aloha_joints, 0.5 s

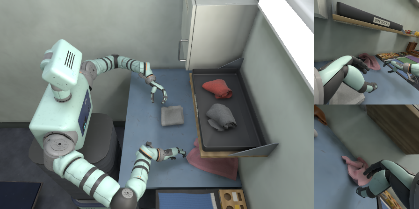R joints 81 53 -99 115 19 -77 133, 548 -110 65, 46 8 -88, 87 15 47, 37, tips 12 15 104, 18 64 106, 3 64 105. L joints 25 61 -12 127 95 -56 72, 444 146 202, -11 -81 -58, -99 14 0, 37, tips 13 -14 104, 18 -64 105, 3 -64 105. Torso joints 226. Base. Camera 464 -589 1072, -2 63 -77, 100 0 -2
[0.442, 1.069, -0.213, 2.211, 1.650, -0.975, 1.255, 0.46, 0.013, -0.014, 0.104, 0.018, -0.064, 0.105, 0.003, -0.064, 0.105, 1.420, 0.932, -1.732, 2.011, 0.335, -1.342, 2.313, 0.46, 0.012, 0.015, 0.104, 0.018, 0.064, 0.106, 0.003, 0.064, 0.105, 0.226, 0.000, 0.000, 0.000]

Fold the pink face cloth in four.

[0.442, 1.068, -0.213, 2.210, 1.651, -0.975, 1.254, 0.47, 0.013, -0.014, 0.105, 0.018, -0.064, 0.105, 0.003, -0.064, 0.105, 1.447, 0.898, -1.729, 1.922, 0.391, -1.258, 2.261, 0.46, 0.012, 0.014, 0.104, 0.018, 0.065, 0.106, 0.004, 0.064, 0.105, 0.226, 0.000, 0.000, 0.000]
